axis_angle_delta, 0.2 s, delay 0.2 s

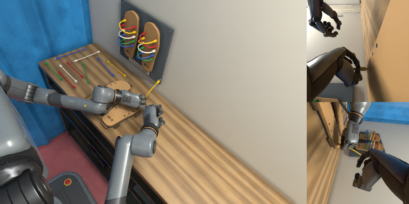R 580 -141 137, 87 -2 -49, 19 93 30, 8, tips 17 29 107, 25 64 109, 6 44 75, -13 40 67. L 616 12 50, 84 7 -54, -27 91 -30, 0, tips 19 -38 108, 24 -51 109, 6 -45 63, -14 -43 56. Base. Camera 166 -424 779, 51 42 -75, 75 -64 15

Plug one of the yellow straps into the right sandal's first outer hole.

right position: 0.1 0.0 0.0; gripper: 0.8; thumb: 0.0 0.0 0.0; index: 0.0 0.0 0.0; middle: 0.0 0.0 0.0; ring: 0.0 0.0 0.0
left position: -0.2 0.4 -1.6; rotation: 0.49 0.85 0.18 0.6; thumb: 0.4 -2.8 -2.0; index: -0.2 2.5 -2.3; middle: 0.0 0.0 -0.1; ring: 0.0 0.0 0.0
base: 0.0 0.0 0.0
